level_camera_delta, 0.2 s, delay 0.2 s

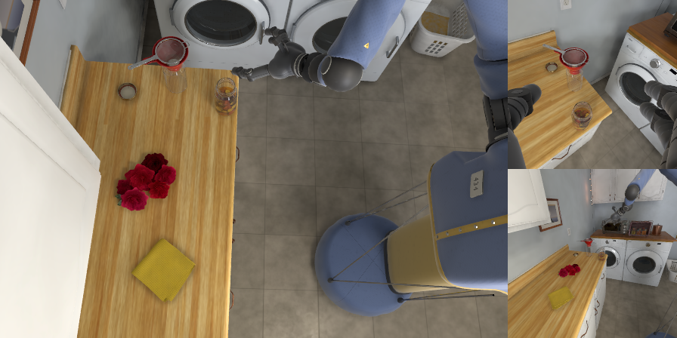R 82 1021 697, -59 59 55, 65 -6 76, 129, tips 0 -77 177, 15 75 178, -15 75 178. Camera 1476, 7 94 32, 100 -8 0

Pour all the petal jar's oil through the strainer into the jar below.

R465590522496490502501t500499500i500501500m500501500
